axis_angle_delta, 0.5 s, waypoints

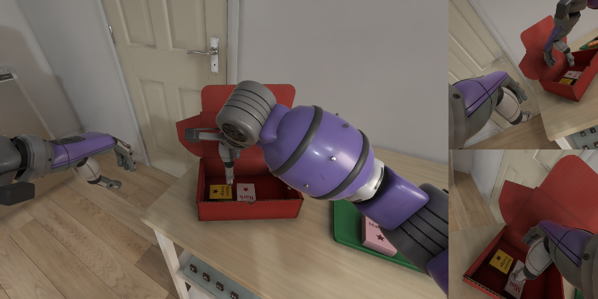R 564 52 876, 0 0 -100, 98 19 0, 72, tips 15 3 125, 21 90 125, 4 90 125, -13 90 122. L 470 261 913, 28 -15 -95, -91 27 -31, 26, tips 15 -26 125, 21 -67 125, 4 -67 125, -12 -68 121. Base. Camera 205 13 1197, 80 11 -60, 13 -99 0

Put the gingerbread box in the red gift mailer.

right position: 3.5 -20.2 0.5; rotation: 0.00 0.02 1.00 12.4; gripper: 7.2; thumb: 0.0 0.0 0.0; index: 0.0 0.0 0.0; middle: 0.0 0.0 0.0; ring: 0.0 0.0 0.0
left position: 0.0 -0.1 0.0; rotation: 0.91 0.37 0.20 0.1; thumb: 0.1 0.0 0.0; index: 0.0 0.0 0.0; middle: 0.0 0.0 0.0; ring: 0.0 0.0 0.0
base: 0.0 0.0 0.0
